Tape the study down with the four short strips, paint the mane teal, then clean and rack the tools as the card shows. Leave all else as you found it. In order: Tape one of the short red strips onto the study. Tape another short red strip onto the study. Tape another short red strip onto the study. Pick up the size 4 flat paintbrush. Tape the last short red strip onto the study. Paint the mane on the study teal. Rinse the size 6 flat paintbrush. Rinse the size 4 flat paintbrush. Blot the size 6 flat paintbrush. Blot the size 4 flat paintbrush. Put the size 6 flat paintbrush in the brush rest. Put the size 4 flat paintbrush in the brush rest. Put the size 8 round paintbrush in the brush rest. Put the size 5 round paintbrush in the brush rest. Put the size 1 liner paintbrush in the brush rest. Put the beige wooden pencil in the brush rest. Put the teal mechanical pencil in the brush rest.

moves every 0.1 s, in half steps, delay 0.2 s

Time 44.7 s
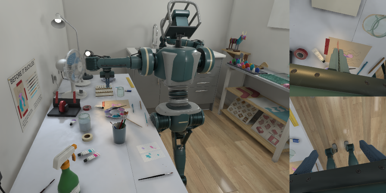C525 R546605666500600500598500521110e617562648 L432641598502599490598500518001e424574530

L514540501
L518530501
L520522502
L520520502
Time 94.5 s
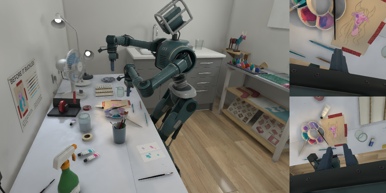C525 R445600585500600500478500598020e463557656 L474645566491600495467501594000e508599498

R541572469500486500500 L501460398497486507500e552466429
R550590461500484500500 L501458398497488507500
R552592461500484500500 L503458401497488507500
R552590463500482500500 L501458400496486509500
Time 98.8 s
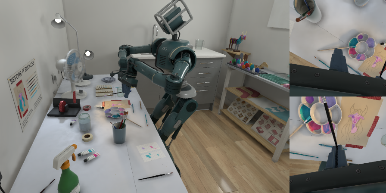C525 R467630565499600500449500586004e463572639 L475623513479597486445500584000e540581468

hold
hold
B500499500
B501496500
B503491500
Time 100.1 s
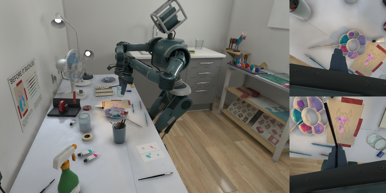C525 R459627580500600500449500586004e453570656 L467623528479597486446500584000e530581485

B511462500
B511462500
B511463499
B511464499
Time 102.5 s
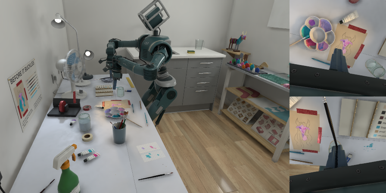C525 R436627620500600500450500586004e432570695 L451635567489599493483505598000e514584522

L529552495507550485500
L519532497504532491500
hold
L500500500500502500500
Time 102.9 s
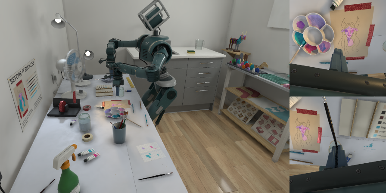C525 R436627620500600500450500586004e432570695 L457646566500600500520500598000e517586521

L500500500
hold
L500504500
L502528498
L502554498500502500500
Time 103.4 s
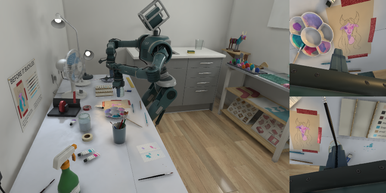C525 R436627620500600500450500586004e432570695 L457647566500600500523500597000e517586521

L503568496
L503566496500502500500
L503558496e497512504
L502550498
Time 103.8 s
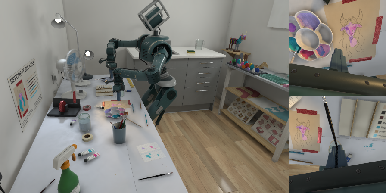C525 R436627620500600500450500586004e432570695 L458658566500600500524500597000e518590522

L499534496
L499522494
L498510491
L500502490
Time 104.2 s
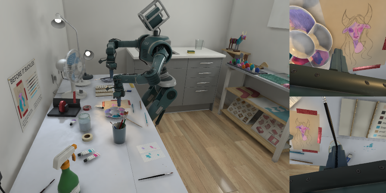C525 R436627620500600500450500586004e432570695 L458667565500600500524500597000e517592523

L500498488
L498500487
L498500487
L498500489
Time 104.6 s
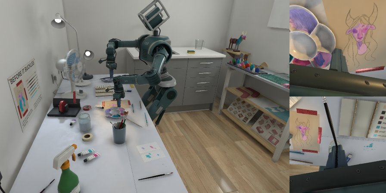C525 R436627620500600500450500586004e432570695 L458668563500600500524500597000e518591522

L499500494
hold
hold
L501482504500500500535
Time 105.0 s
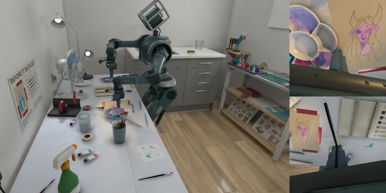C525 R436627620500600500450500586004e432570695 L458668561500600500524500597000e519591522

L500462510
L488442508502498502500
L469436502501496504500
L437444501501492508500
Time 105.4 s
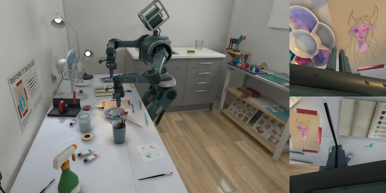C525 R436627620500600500450500586004e432570695 L458663562500600500524500597017e519589522

L408456501502490513500
L394464501503488515500
L390464500503488515500
L390464502503488515500e436498527
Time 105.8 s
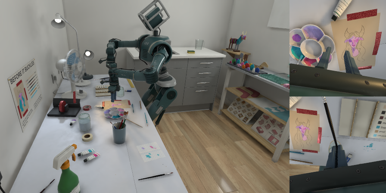C525 R436627620500600500450500586004e432570695 L443652562493600501518500598035e510589524

L390464502503488515500e438494529
L390464500503486515500e439492531
L392464500505486517500
L390464500505488517500
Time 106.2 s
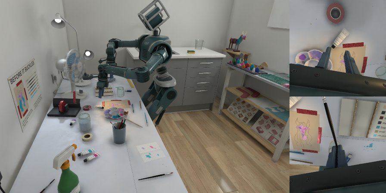C525 R436627620500600500450500586004e432570695 L419644562482598502509499600035e496588531

L390464500505488517500
L390464500505488515500
L390462500505488515500
L390462500505488517500
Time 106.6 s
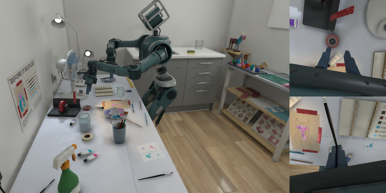C525 R436627620500600500450500586004e432570695 L396637562471596504500496600035e483587540

L398466501505488517500
L435478500502492511500
L474492499
hold
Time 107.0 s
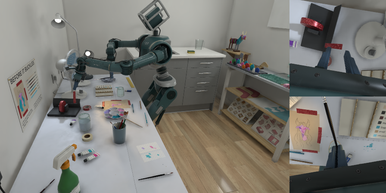C525 R436627620500600500450500586004e432570695 L375629562461592505492491599035e470582553

hold
hold
hold
hold
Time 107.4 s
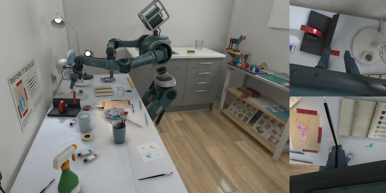C525 R436627620500600500449500586004e432570695 L374629562461592504492492599035e470582554

L500502498
hold
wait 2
L515522507500498498500
L528544511
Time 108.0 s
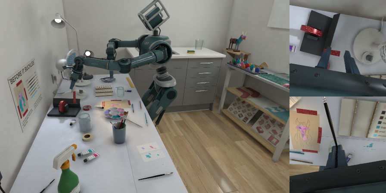C525 R436627620500600500450500586004e432570695 L374629562461592504492492599035e470582554

L523550508500498498500
L507542505e504514499
L495536505e494508511
L489532504e491506517
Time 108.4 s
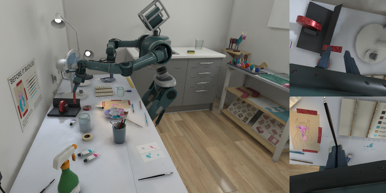C525 R436627620500600500450500586004e432570695 L378638564462592504490492599035e473587551

L492520501
L498508500
hold
hold
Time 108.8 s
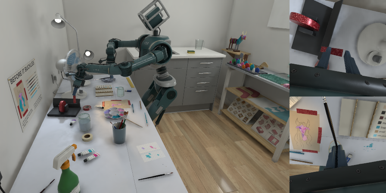C525 R436627620500600500450500586004e432570695 L376643564462592504490492599035e472588553

L500500500500500500465
hold
hold
hold
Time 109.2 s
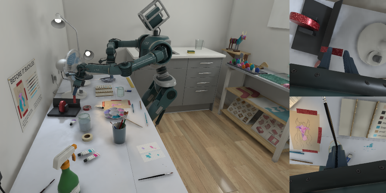C525 R436627620500600500450500586004e432570695 L376643564462592504490492599021e472588553

hold
hold
hold
hold
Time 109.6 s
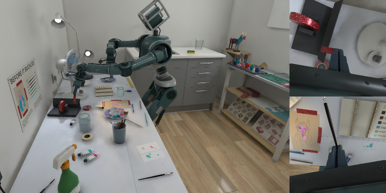C525 R436627620500600500450500586004e432570695 L376643564462592504490492599001e472588553

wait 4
L500498502
hold
hold
hold
L500494488
L500490476
L502490468
L502492468
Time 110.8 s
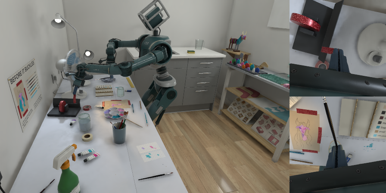C525 R436627620500600500450500586004e432570695 L376641562462592504491492599001e472588553

L502490468
L502490468
L500492467
L500490469
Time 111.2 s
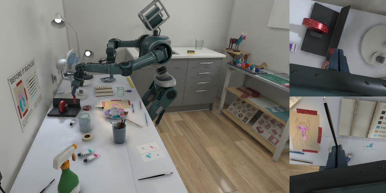C525 R436627620500600500450500586004e432570695 L377640555462592504490492599001e473586551

L501486474
L501480474
L498476475
L496466477
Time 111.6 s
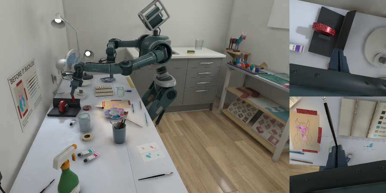C525 R436627620500600500450500586004e432570695 L377637549462592504490492599001e473585550

L495448485
L498438491500502500500
L513446494500510498500
L532464494498520498500
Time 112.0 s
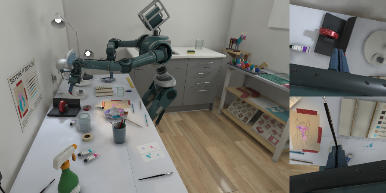C525 R436627620500600500450500586004e432570695 L376627545462592504491492599001e472580550

L553482502498530500500
L567496510500536500500e556512437
L573500513500538498500
L575502514500538498500
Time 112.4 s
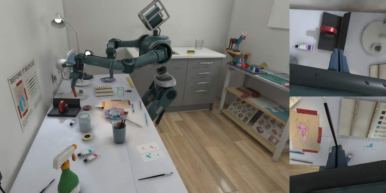C525 R436627620500600500449500586004e432570695 L386622546464593511510493599001e480580541

L574504516500538500500
L574506516500538500500
L572508515502540500500
L570510515502540500500
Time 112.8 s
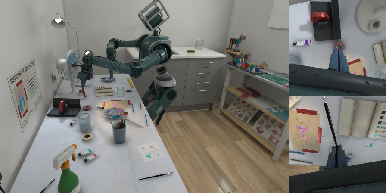C525 R436627620500600500450500586004e432570695 L399622549468593518533493594001e490582533

L570516515502538502500
L568518515504538503500
L568522515503538505500
L566524516505538505500
